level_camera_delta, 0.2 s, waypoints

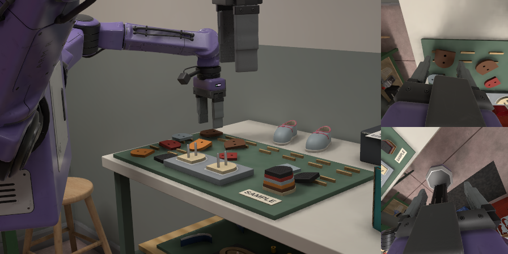R 61 96 768, 0 100 0, 15 0 -99, 94. L 40 359 1498, 0 100 0, 49 0 -87, 67. Camera 1274, -1 24 97, 100 4 0

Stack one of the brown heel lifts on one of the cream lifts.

R500500500 L500519500500499500500
